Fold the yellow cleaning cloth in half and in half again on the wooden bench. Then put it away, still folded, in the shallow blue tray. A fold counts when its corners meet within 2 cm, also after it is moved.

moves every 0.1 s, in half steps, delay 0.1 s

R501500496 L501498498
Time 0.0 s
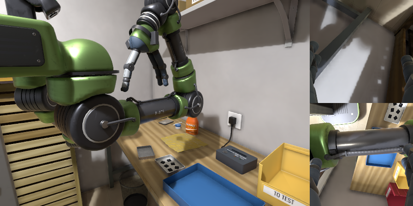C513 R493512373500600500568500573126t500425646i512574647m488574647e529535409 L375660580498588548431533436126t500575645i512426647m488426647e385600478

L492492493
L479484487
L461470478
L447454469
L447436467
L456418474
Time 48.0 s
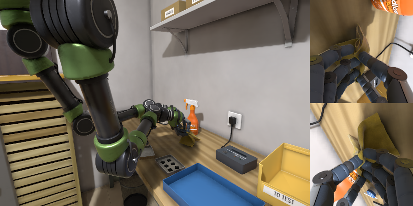C513 R541589468557576531422562490000t500494644i512511645m488506647e470567367 L539589482565576496575436516001t500504645i512480646m488492649e415563437

R496498499501500504500 L499500498500500506500m500510496
R497500497498500514500 L497500497498500514500
R495500496497502524500 L495502494494500525500
R495502494494502534500 L494504494492500533500
R493504496493500538500 L493504496492500539500
R493504496492500539500 L493504496492500541500
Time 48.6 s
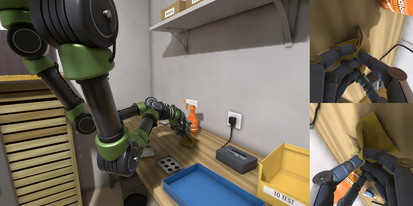C513 R540589468549582529416553489000t500494644i512511645m488506647e471566369 L538590481556582494582445517001t500504645i512480646m488492649e418561438

R495504496492500541500 L495504496492500541500
R497506495492500541500 L497506497492500541500
R501506496492500541500 L501506498491500543500
R503508497492500541500 L502506499491500543500i500501500
R507506498492500541500 L505506497491500543500
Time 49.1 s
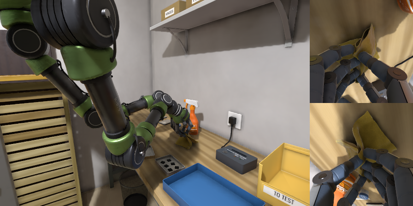C513 R539591467523594525405527487000t500494644i512511645m488506647e476564374 L537592480530595489594472519001t500504645i512480646m488492649e428555443

R507508498491500543500 L507508498492500541500
R509510499492500541500 L509510497492500539500
R513514498491500537500 L513514498493500536500
R511512497494500527500 L511512497496500528500
R507508498 L507508498
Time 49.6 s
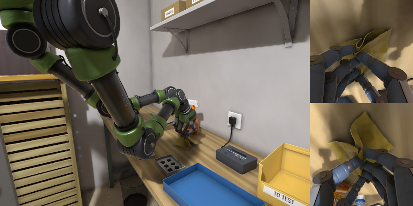C513 R540594467495598519401497486000t500494644i512511645m488506647e484559381 L538594480502599483598502520000t500504645i512481646m488492649e442543448

hold
L497498497499500502500
L496498499
hold
hold
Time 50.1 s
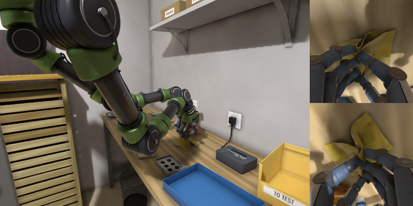C513 R541595467488598517401490487000t500494644i512511645m488506647e487558383 L539595480495598482598509520000t500504645i512481646m488492649e447538449

R507510498500498500500 L507508498
R514520494 L512518495501500498500
R521530492501498498500 L519528493501502496500
R521534492501500496500 L521534494502502492500
R519538493500500492500 L519534493503500490500
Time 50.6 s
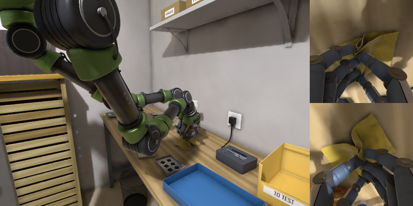C513 R543598466488598517401490486000t500494644i512511645m488506647e487558382 L541598480495598482598509520000t500504645i512481646m488492649e448536449

R514534494501500490500 L514534494501500490500
R508524494 L507522496
R503512497
hold
L498500499501500498500
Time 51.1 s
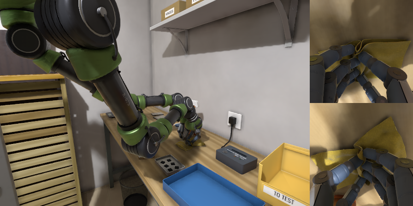C513 R546604465493598518401495485000t500494644i512511645m488506647e487559380 L544604479500598482598504519000t500504645i512481646m488492649e449535449

hold
hold
hold
Rt500505498i500501500m500493497 Lt500499499i500499500m500506497
Rt500491501i500510502m500507500 Lt500512501i500492501m500493499
Rt500475502i500521502m500521500 Lt500527501i500486501m500477499
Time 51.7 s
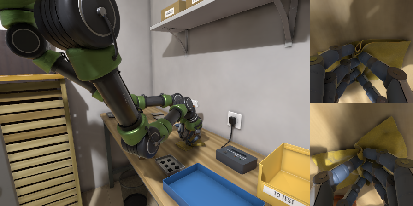C513 R547604465493598518401495486000t500494644i512512645m488506647e487559380 L545604479501598483598503519000t500504645i512481646m488492649e449535449

Rt500473501i500522501m500528499 Lt500531500i500485501m500478499
Rt500478500m500524499 Lm500478499
Rt500487499i500508500 Lm500488499
Rt500494500m500506500 Lm500493499
Rt500498500
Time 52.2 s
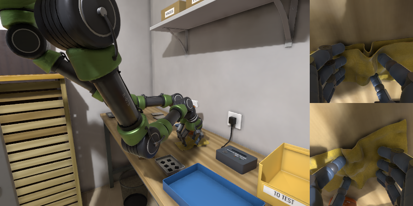C513 R547604465493598518401495486053t500465646i512535646m488534646e487559380 L545604479501598483598503519053t500536646i512465647m488467647e449535449

hold
R498500499 L496500499
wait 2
R498500499
R498502499 L499500498
R498504499 L499502498
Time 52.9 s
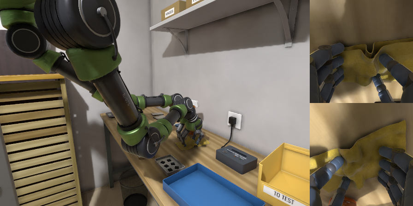C513 R547604465493598518401495486057t500463646i512536647m488536647e487559380 L544604479501598483598503519056t500537645i512465647m488464647e449535449

R498504499 L499504498
L498504499
hold
hold
hold
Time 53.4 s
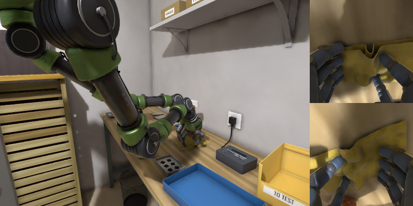C513 R547605465493598518401496486056t500463645i512536647m488536647e487559380 L545605479501599483598503519056t500537645i512464647m488464647e449535449

R494504498t500491500i500509500m500508500 L492502500t500509500i500491499m500492500
R487504500t500481500i500516500m500516500 L485502502t500520500i500480499m500484500
R479502502t500478499 L476502503t500522499i500478499
R472502504t500481499 L469502505t500518499i500489500
R467502505t500488499 L465502504t500511499i500499500
R465502506t500494499i500503500 L465500506t500502500m500501500
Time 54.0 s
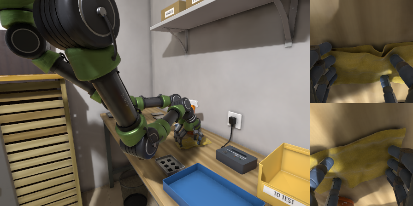C513 R544605466493598518401496485090t500443645i512550647m488551647e485560380 L542605479501599483598502519094t500558645i512444646m488449647e446538448

R463502505t500498500i500501500m500499500 L463502505t500491501i500504501m500504500
R463502505t500507501i500497500m500496500 L463502505t500485501i500506501m500507500
R463502505t500513502i500494500m500493500 L463502505t500484501i500507501m500508500
R463502505t500515501i500493500m500492500 L463504505i500506500m500507500
R465504506i500494500 L465504506t500493500i500505500m500506500
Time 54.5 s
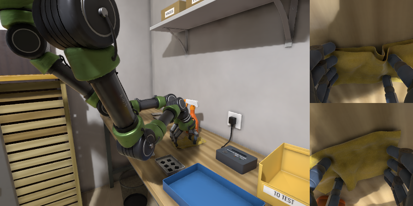C513 R538605467493598518401496486087t500443645i512547647m488548647e483561379 L535605480501599483598502519079t500549646i512452647m488455647e440544447

R467504505i500496500m500496500 L465504504t500495500i500504500m500505500
R474504504t500505500i500496500m500496500 L472504504
Li500501500m500503500
R490504499 Lt500498500i500501500m500503500
Ri500499500
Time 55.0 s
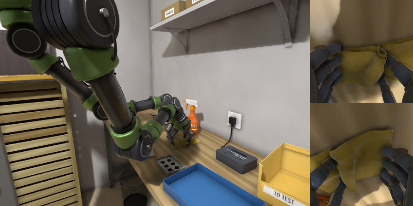C513 R532605468494598518401496486070t500453646i512539646m488541647e480561379 L530605482501599483598502519065t500543646i512460647m488462647e436548447

Ri500499500m500499500
L496504499
R496502499t500502500 L496502499t500496500i500502500m500502500
R498492499i500502500m500501500 L500488500t500486498i500509499m500509499
R502480501t500501500i500505500m500503500 L501470502t500476495i500517498m500517497
R506468506496494499500i500507500m500505500 L504448514t500469491i500524495m500524494
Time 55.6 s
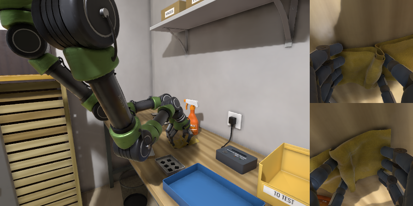C513 R532604468493598518401496485068t500454645i512539646m488540647e480561379 L530604482501598483598503519050t500534645i512465646m488469646e435549447

R509464511493486496500 L500436527t500474491i500523495m500523494
R507472517490476493500 L495440544t500507504i500498502m500496503
R504484516489478495500 L492458539i500492504m500488505
hold
R499496504 Lt500506502
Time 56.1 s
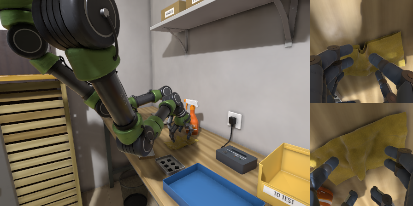C513 R533599471494599511403497475073t500454645i512545646m488544647e482559383 L530594488501598483598503519028t500523644i512477646m488478646e437546450

hold
hold
R499498504499494498500 L496492507
R498498512497486497500 L491488516
R497498522494476494500 L486478531
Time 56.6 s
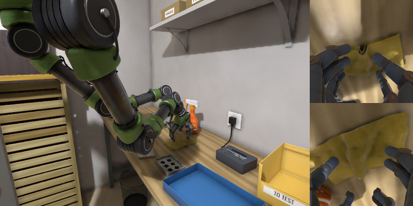C513 R533599471495599510404498472073t500454645i512545646m488545647e482559384 L529593489501598483598503519034t500526645i512476646m488475647e437545451

R495496530490470493500 L483472541
R494496532488466490500 L481468549
R496496532490464491500 L478468550
R496506526492470493500 L481470542
R496516520495478496500 L483474535
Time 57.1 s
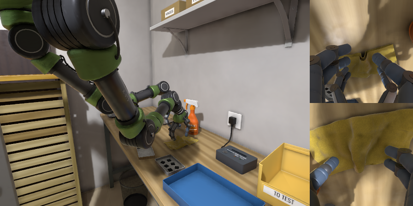C513 R533599477499600502412500452073t500454645i512545646m488545647e483556389 L526588498501598483598503519034t500526645i512476646m488475647e437543455

R497526510497488497500 L487480523
R499530504 L491486514
R498522499 L494492506
hold
R499502498500500500500 L498498499
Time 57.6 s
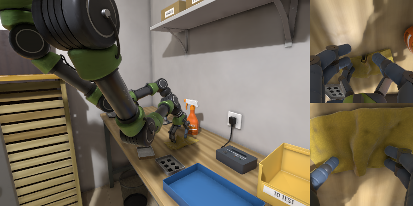C513 R533604479500600500416500446073t500454645i512545646m488545647e483555390 L524585502501598483598503519034t500526645i512476646m488475647e437542458

hold
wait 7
R501500498
R501504498
R499506498
R498508499
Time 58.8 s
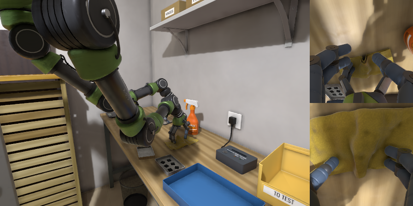C513 R533604479500600500416500446073t500454645i512545646m488545647e483555390 L524585503501598483598503519034t500526645i512476646m488475647e437542458

R498508499
hold
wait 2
R499506498500500500500t500499500
Ri500500501 L498498499
R499506498499500502500
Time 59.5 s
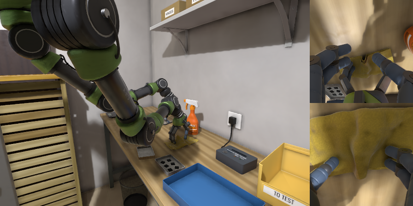C513 R533605479499600500416500446074t500454645i512545646m488545646e484554391 L524585502501598483598503519034t500526645i512476646m488475647e437542458

R499504498
hold
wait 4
R497504497498500501500
hold
hold
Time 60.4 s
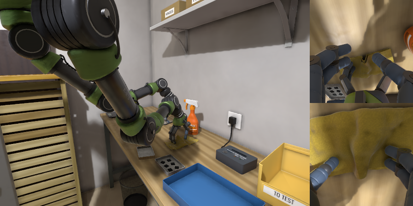C513 R533605479499600500416499446074t500454645i512545647m488545647e484554391 L524585502501598483598503519034t500526645i512476646m488475647e437542458

R499506498t500499500
Ri500501499
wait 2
R498498499500500500500
hold
Rt500499501i500500501
R499500498
Rt500497500i500501500m500502500
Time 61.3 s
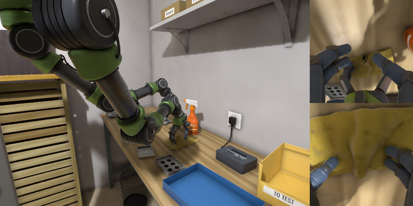C513 R533605480499600499416499446075t500453646i512546647m488545647e484554391 L524585503501598483598503519034t500526645i512476646m488475647e437542458

Rt500488500i500509500m500510500
Rt500486499i500510500m500510500
R501500498t500487499
hold
Rm500502500
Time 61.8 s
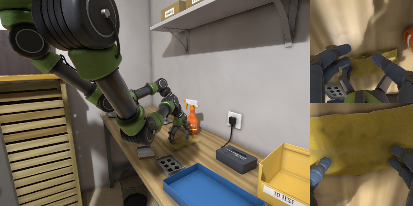C513 R533605479499600499416498446098t500440645i512555647m488554647e484554391 L524585503501598483598503519034t500526645i512476646m488475647e437542458

Rt500501500i500499500m500499500
Rt500508501i500496500m500496500
Rt500513501i500492500m500492500
Rt500514501i500491500m500491500
Rm500493500
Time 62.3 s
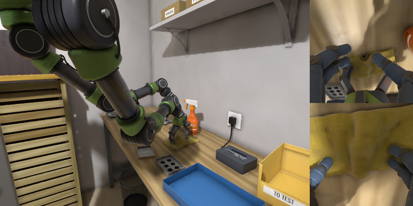C513 R533605479499600499416498446086t500446646i512550647m488549647e484554391 L524585502501598483598503519034t500526645i512476646m488475647e437542458

Rt500506500i500495500m500494500
Ri500496500
Rm500497500
Rm500498500
Rm500498500
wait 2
Rt500501500
R498500499499500502500
R498500499499502502500
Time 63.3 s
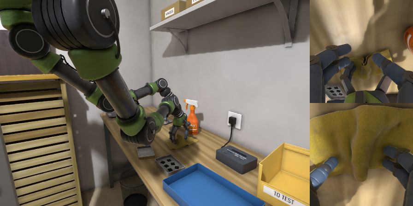C513 R533605479499600499416499446072t500453646i512543647m488541647e484554391 L524585502501598483598503519034t500526645i512476646m488475647e437542458

R496500499499508502500
R494502498500514500500
R494502498500522500500
R492500500500526500500
R492500500499528502500
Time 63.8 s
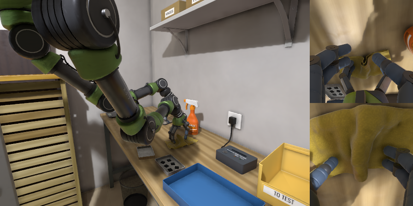C513 R533605480499600499412499453072t500453646i512543647m488541647e484554392 L524585503501598483598503519034t500526645i512476646m488475647e437542458

R492500500499528502500
R492500498499528502500
R492502498498528499500
R492500498500526500500
R494500498500522500500
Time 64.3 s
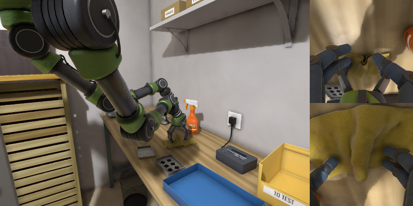C513 R531605480498600500404498470072t500453646i512543647m488541647e483552394 L524585503501598483598503519034t500526645i512476646m488475647e437542458

R496500499499516502500
hold
hold
hold
R499486498
R499472498
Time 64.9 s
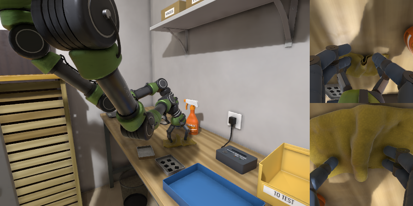C513 R531605480498600500402498479072t500453646i512543647m488541647e483551396 L524585503501598483598503519034t500526645i512476646m488475647e437542458

R499456498
R501450498t500494500i500509500m500511500
R501460498t500490500i500513500m500515500
hold
hold
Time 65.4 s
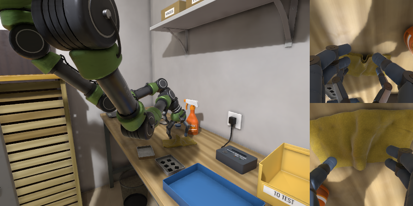C513 R531598480498600500402498479084t500449646i512550647m488549647e483551396 L524585503501598483598503519034t500526645i512476646m488475647e437542458

hold
R498498499
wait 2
R501486482506502502500t500503500i500497500m500496500 L504498480
R505472464511504504500t500511500i500489500m500488500 L510498461t500497499i500503499m500503499
R511452438520508504500i500489500 L517498432t500498500i500501500m500502500
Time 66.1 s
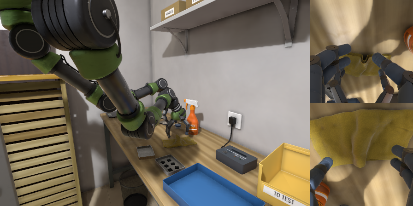C513 R530597480497600500402498479093t500445646i512555647m488555647e483551396 L524585502501598483598503519034t500526645i512476646m488475647e437542458

R511440424525510506500t500511500i500489500m500488500 L521496417t500496499i500503499m500504499
R511442424525510508500t500511500i500489500m500488500 L521496417t500492498i500506499m500507499
R509452438521508506500t500511500i500488500m500488500 L517496432500498500500t500499500i500501500m500501500
R506470460t500512500i500488500m500488500 L510500459t500503501i500498501m500498501
Rt500512500i500488500m500488500 L504500480m500496501
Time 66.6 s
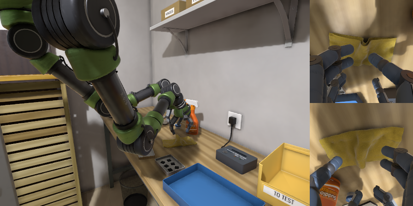C513 R533586467494599516401497484058t500462646i512538647m488536647e482559382 L528585488501599483598503520022t500520644i512480645m488481646e437546451

Rt500502500i500499500m500499500
Rt500509497i500493498m500493498
Rt500505500i500496500m500496500
Rt500505500i500495500m500495500
Rt500499501i500499501m500501501
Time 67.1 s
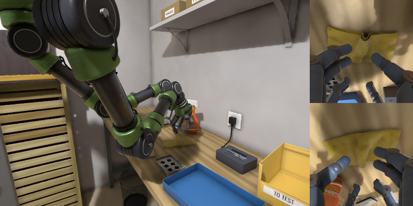C513 R533585465494598518401496485034t500475645i512527646m488525646e482560380 L529585486501598483598503520030t500524645i512477646m488477647e437546449

R498498499t500510497i500492498m500493498
R498506501t500509497i500493498 L499506496t500502500i500498500m500498500
R496522505499500502500t500503499i500497499m500497499 L501522490501500502500
R497542510499500504500t500493502i500504501m500504501 L501542484i500498500
R496562513500498506500t500491503m500506502 L503562478501500504500
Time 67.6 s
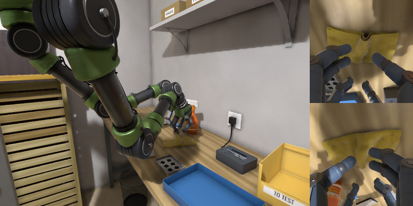C513 R533587465493598518401496485021t500482643i512520645m488519645e482560380 L529587485500599483598503520033t500526645i512476647m488476647e437546449

R495570515i500504501 L503570478499500504500
R495568511 L501568482499500504500
R496558507499500502500t500499500 L500558487
R497550503 L500548494
R498536499 L499536496
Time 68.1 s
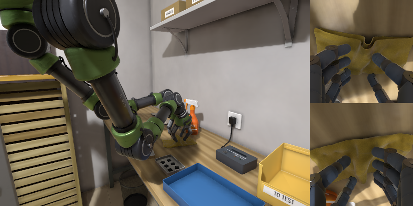C513 R532600468490598517401493484033t500474646i512524646m488525647e482561380 L529600481497598482598506520034t500526645i512475647m488475647e437547447

hold
R499508498 L498508499
hold
hold
hold
hold
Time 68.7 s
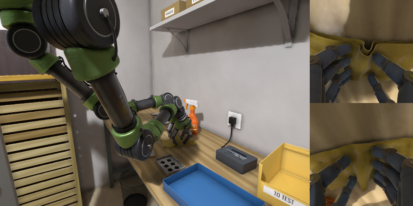C513 R532604468490598517401493485034t500474646i512524646m488525647e481561379 L529604481498598483598506520034t500526645i512475647m488475647e437547447

hold
R498500499 L499500498
R498504499 L499504498499502502500
R498506499 L499508498499502504500
R498506499 L498508499
R498506499 L498508499
L498510499t500501501
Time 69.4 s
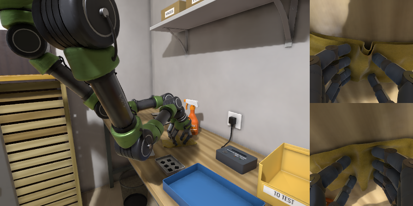C513 R532604468490598517401493485033t500474646i512524646m488525647e481561379 L530605481496598482598507519033t500526645i512475647m488475647e438546447

R498506499t500499500 Lt500501501
hold
hold
L494508498t500503501
R499506498500500500500 L494508498501498498500
R499504498501500498500 L492506498501498496500t500504502i500501500
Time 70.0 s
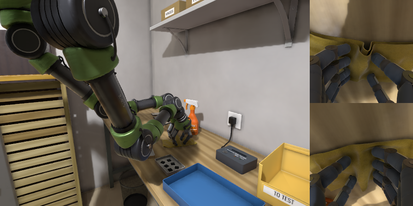C513 R532605468491598517401493485033t500475645i512524646m488525647e481561379 L530605481497598482598507519032t500524645i512475647m488475647e438546448

hold
Rt500498501
R498504499
L496508499t500503501
hold
Rt500498501 Lt500504501i500499501
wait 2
Rt500504500i500495500m500495500 Lt500495500i500505500m500505500
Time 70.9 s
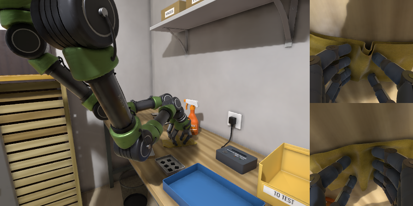C513 R532605468492598518401495485033t500474645i512525646m488525647e481561379 L529605481499599483598504520033t500526646i512476647m488475647e436548447

R498506499t500505500 L496506499t500494500
Rt500505500m500494500 Li500505500m500505500
Rt500505500i500495500m500494500 Lt500494500i500505500m500505500
R497504497t500504500m500494500 Lt500494500i500505500m500505500
Rt500504500i500495500m500494500 Lt500494500i500505500m500505500
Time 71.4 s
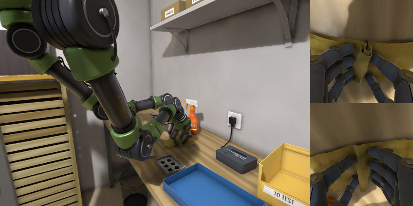C513 R532605468492598518401495485021t500480645i512519646m488517647e481561379 L529605481499599483598505520020t500519646i512481646m488482647e436548447

Rt500504500i500495500m500494499 Lt500494500i500505500m500505500
Rt500504500m500494499 Lt500494500i500505500m500505500
R499506498t500504500i500495500m500495500 Lt500494500m500505500
Rt500504500m500496500 Lt500494500i500504501m500505500
Rt500504500i500496500m500496500 Lt500494500i500504501m500506500
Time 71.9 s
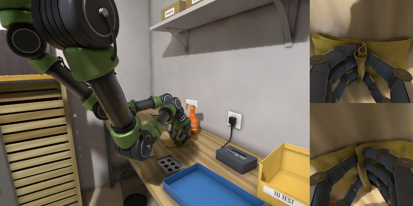C513 R532605468492598518401494485008t500486645i512513646m488510647e481561379 L529605481499599483598505520005t500510646i512487646m488489647e436548447

R499504498t500504500i500496500m500495500 Lt500494500i500504501m500506500
Rt500504500i500496500m500495500 Lt500494500i500505500m500506500
Rt500504501i500496501m500495500 Lt500497499i500501500m500507499
R501506498t500505500i500496500m500494499 Lt500496498i500502499
Rt500506500i500495500m500494499 Lt500489495i500508497m500509496
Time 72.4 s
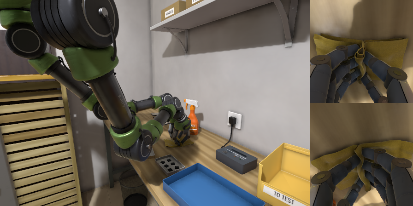C513 R532604468492598518401494485000t500490646i512510647m488506648e481561379 L529604481499599483598505520000t500507647i512488647m488492649e436548447

R501506498t500501499i500494500 Lt500483491i500512495m500513493
R499506498t500503498i500498499m500496498 Lt500479489i500516494m500517491
R499506498t500510496i500493497m500490496 L496504499i500515494
Rt500517492i500489494m500486493
Rt500521490i500486494m500483492 L496506499
hold
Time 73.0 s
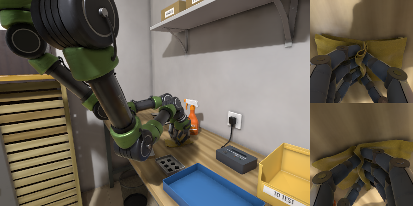C513 R532604468491598518401494485000t500491646i512507646m488506648e481561379 L529605481499599483598505520000t500505646i512490646m488492648e436548447

hold
hold
R501504498
hold
hold
L497506497
R499506498
hold
R499504498
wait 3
R501502498 L496504499
R501488498 L496490499
R501470498501502498500 L496472499498498499500
